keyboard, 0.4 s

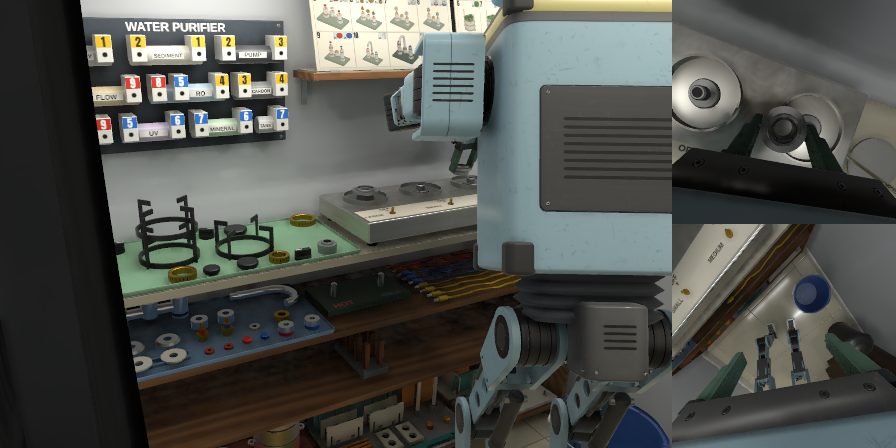R 549 234 1307, 0 100 0, 100 0 -2, 110. L 374 376 1623, -20 94 28, 83 1 56, 59. Base. Camera 1287, 0 33 95, 100 -1 0

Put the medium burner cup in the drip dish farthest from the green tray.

L> d33 f10 w23 e6 x8
